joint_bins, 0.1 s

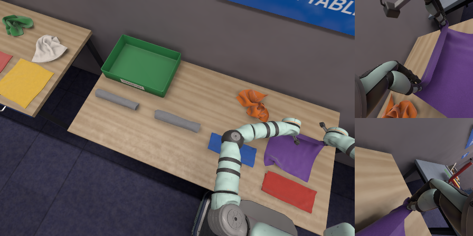R joints 110 34 -128 73 113 -80 148, 614 -222 103, 0 0 -100, 42 -91 0, 0, tips 10 31 106, 15 39 104, 2 40 106. L joints 82 30 -72 74 76 -62 55, 614 -4 103, 0 0 -100, -87 49 0, 0, tips 13 -31 105, 19 -43 106, 4 -43 106. Torso joints 243. Base. Camera 102 427 1122, 32 13 -94, 37 -93 0

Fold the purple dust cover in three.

126 129 130 127 122 132 123 0 128 128 128 128 128 128 128 128 128 129 126 128 123 126 129 128 0 128 128 128 128 128 128 128 128 128 128 128 128 128
